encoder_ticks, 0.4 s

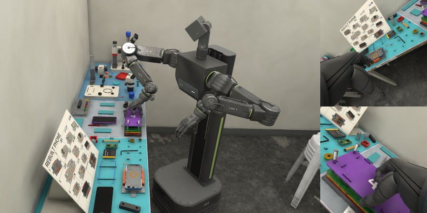R joints 101 38 -132 137 28 -78 140, 417 -120 75, 11 18 -98, 94 -33 5, 53, tips 13 -2 104, 17 29 61, 2 97 104, -11 94 100, -16 28 52. L joints 125 101 -118 138 75 -66 26, 386 323 206, 0 0 -100, -97 25 0, 81, tips 13 10 103, 18 -89 104, 3 -90 105, -11 -90 102, -24 -88 86. Torso joints 687. Base. Camera 1209 1214 1016, -52 -71 -48, -83 56 7
3192,2479,551,3608,2368,1162,3641,53,13,-2,104,17,29,61,2,97,104,-11,94,100,-16,28,52,3475,3195,707,3619,2905,1301,2347,81,13,10,103,18,-89,104,3,-90,105,-11,-90,102,-24,-88,86,687,0,0,2048

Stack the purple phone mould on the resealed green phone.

3155,2469,541,3586,2332,1162,3654,38,12,16,105,17,29,60,2,89,106,-9,86,103,-16,29,52,3475,3196,707,3619,2905,1301,2346,81,13,10,103,18,-89,104,3,-90,105,-11,-90,102,-24,-88,86,688,0,0,2048
